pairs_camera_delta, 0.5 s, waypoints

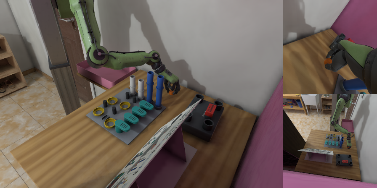R 172 -16 1014, 8 83 55, 89 18 -41, 19, tips 16 29 124, 25 62 126, 6 63 125, -10 43 56. Base. Camera 662, 0 -79 -61

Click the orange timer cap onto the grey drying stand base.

position x=+89 y=+9 z=-134 rotation rx=+0.1 ry=+25.6 rz=+18.9 grip=-15 thumb thumb_x=+3 thumb_y=+22 thumb_z=-7 index index_x=-3 index_y=-13 index_z=-4 middle middle_x=+0 middle_y=-9 middle_z=-4 ring ring_x=+0 ring_y=+0 ring_z=+0 | base forward=+0 left=+0 turn_left=+0.0
